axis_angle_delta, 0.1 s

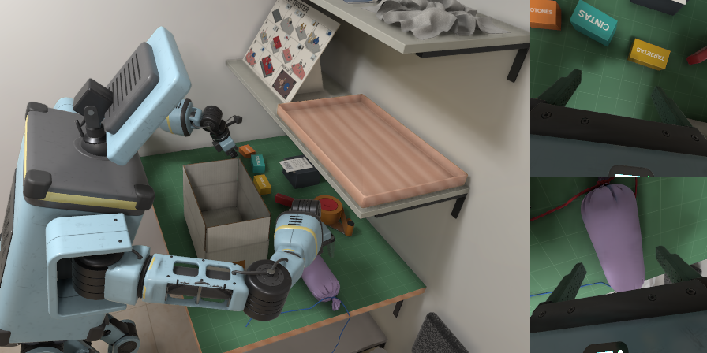R 621 -153 912, 25 0 -97, 97 2 25, 110. L 580 405 933, 48 0 -88, 1 -100 0, 110. Base. Camera 69 -924 1861, 35 74 -58, 92 -38 7

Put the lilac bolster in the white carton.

right position: 0.9 0.0 -3.4; rotation: -0.04 0.94 0.35 1.4
left position: 0.0 0.0 0.0; gripper: 11.0
base: 0.0 0.0 0.0
